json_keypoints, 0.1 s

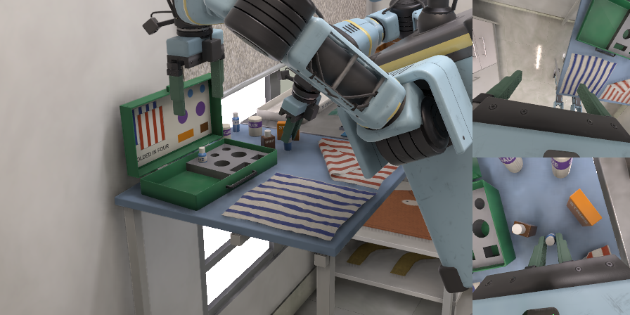R 534 -202 39, 37 -4 -93, -7 -100 1, 19. L 442 300 288, 0 0 -100, 0 -100 0, 110. Base. Camera -302 1310 668, 51 -78 -37, -84 -54 -4
{"right": {"points": [489.2, -197.2, 150.2, 535.6, -182.0, 38.8, 532.7, -221.4, 39.2]}, "left": {"points": [442.3, 300.4, 408.3, 442.4, 235.4, 288.3, 442.3, 365.4, 288.3]}, "base": [0.0, 0.0, 0.000]}

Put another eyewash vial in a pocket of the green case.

{"right": {"points": [489.2, -197.3, 155.2, 535.5, -183.0, 43.8, 532.8, -220.4, 44.2]}, "base": [0.1, 0.0, 0.000]}
